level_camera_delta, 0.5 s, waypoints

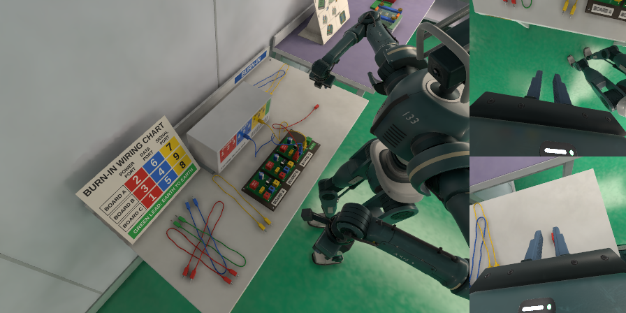R 444 891 1046, 36 81 46, 79 0 -62, 22. L 248 765 227, -7 100 5, 65 1 76, 22. Base. Camera 1055, 1 82 57, 100 -1 0

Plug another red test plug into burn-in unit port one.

R566598528506481497500 L500500500 B500500500
